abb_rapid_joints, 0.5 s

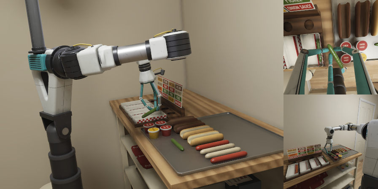R joints 100 55 -101 119 -96 85 37, 442 -198 96, 13 -7 -99, -89 -44 -8, 17, tips 0 -14 198, 15 9 199, -12 5 198. Torso joints 387. Base. Camera -560 -1188 504, 66 71 -23, 71 -69 -10
MoveAbsJ [100.5,55.5,-101.1,118.6,-95.6,84.7,37.1], vmax, fine, tool0;
g_MoveTo 16.6;
Set_thumb [0.0,-14.0,198.2];
Set_index [15.3,8.5,199.1];
Set_middle [-11.5,5.3,198.2];
Set_torso [386.7];
Set_base [0.0,0.0,0.0];

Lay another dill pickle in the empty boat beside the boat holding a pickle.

MoveAbsJ [98.5,33.7,-99.6,101.2,-96.1,86.1,64.3], vmax, fine, tool0;
g_MoveTo 1.6;
Set_thumb [0.0,-10.5,197.5];
Set_index [6.7,2.8,196.0];
Set_middle [-6.4,5.7,197.0];
Set_base [0.0,0.1,0.0];
